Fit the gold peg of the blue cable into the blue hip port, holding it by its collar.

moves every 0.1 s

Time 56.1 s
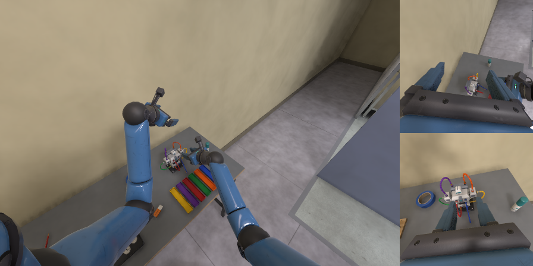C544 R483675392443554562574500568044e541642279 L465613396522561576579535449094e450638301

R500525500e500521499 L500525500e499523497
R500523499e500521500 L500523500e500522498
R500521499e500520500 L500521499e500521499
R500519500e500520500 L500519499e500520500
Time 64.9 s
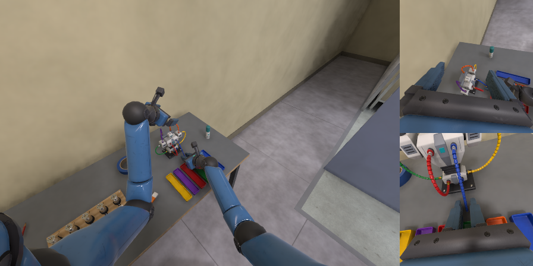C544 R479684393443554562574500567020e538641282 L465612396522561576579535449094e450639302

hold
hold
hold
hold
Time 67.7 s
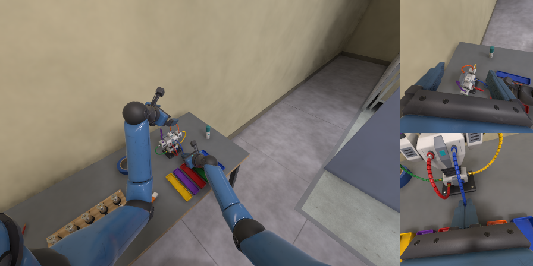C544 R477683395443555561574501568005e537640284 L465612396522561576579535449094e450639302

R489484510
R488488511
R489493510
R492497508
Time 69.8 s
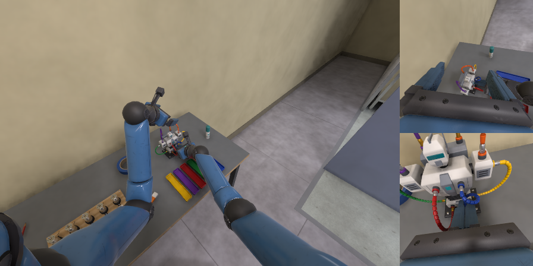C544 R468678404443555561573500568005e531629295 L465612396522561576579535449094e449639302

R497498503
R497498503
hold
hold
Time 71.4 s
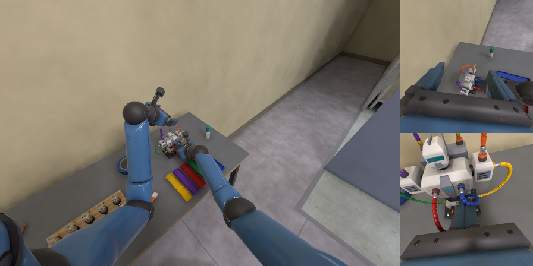C544 R468678404443555562574500568009e530629296 L465612396522561576579535449094e450639302

hold
R500501500
hold
hold
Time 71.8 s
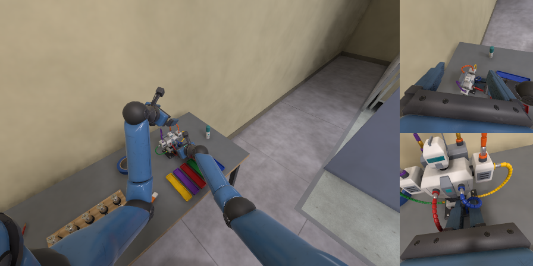C544 R468678404443554562573500568018e530629296 L465612396522561576579535449094e450639302

hold
hold
R505499495
R510498489
R515495483
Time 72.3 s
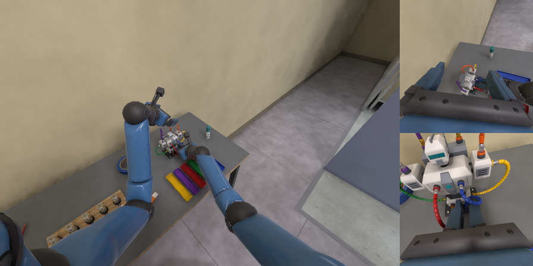C544 R470678402443555562574500568018e532632292 L465612396522561576579535449094e450639301

R519489479500500500512
R521484478
R519480480500500500526
R515480484
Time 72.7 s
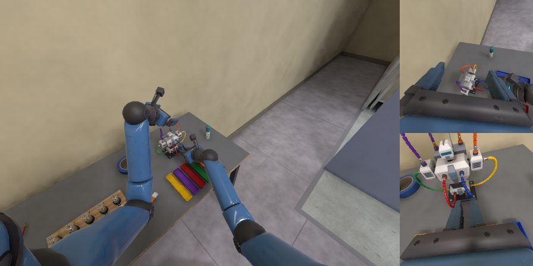C544 R478671393443555562574500568018e538642281 L465612396522561576579535449094e450639302

R511483488
R505490494
hold
hold
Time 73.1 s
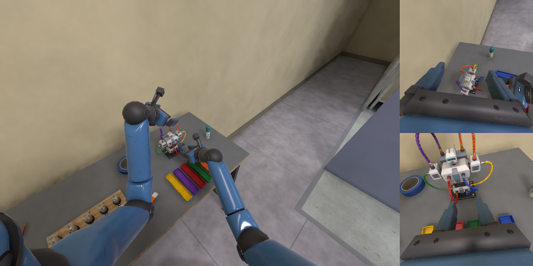C544 R481667389443555562574500568044e540644278 L465612396522561576579535449094e450639302

hold
hold
hold
hold
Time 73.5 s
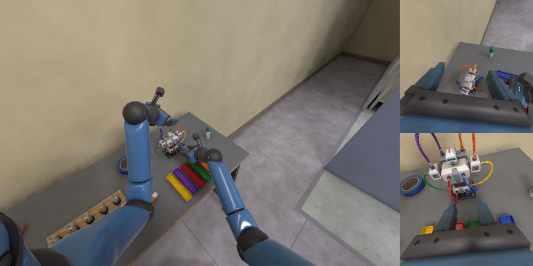C544 R481667389443555562574500568044e540644278 L465612396522561576579535449094e450639302

hold
hold
hold
hold
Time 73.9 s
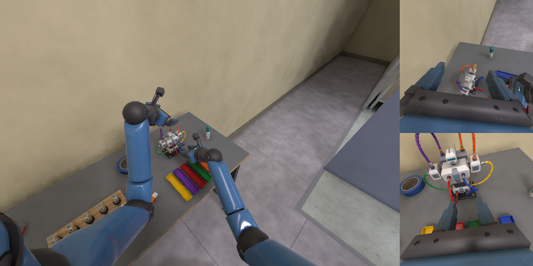C544 R481667389443555562574500568044e540644278 L465612396522561576579535449094e450639302

done
